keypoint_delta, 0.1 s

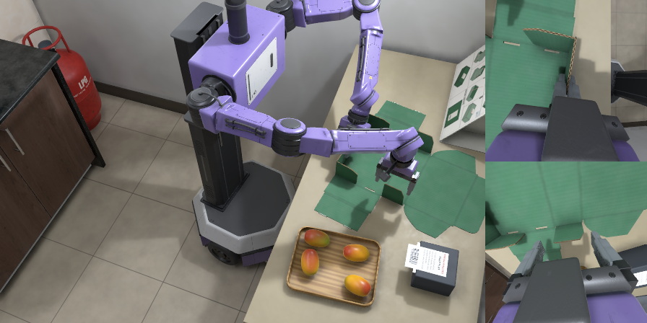R 384 1351 915, 0 100 1, 84 0 -54, 94. L 257 1403 1087, -27 86 -43, -83 1 55, 7. Base. Camera 2251, -6 79 60, 100 7 0

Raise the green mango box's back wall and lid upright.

R503545498500501501507498497 L500501499506500497494500505 B500500500
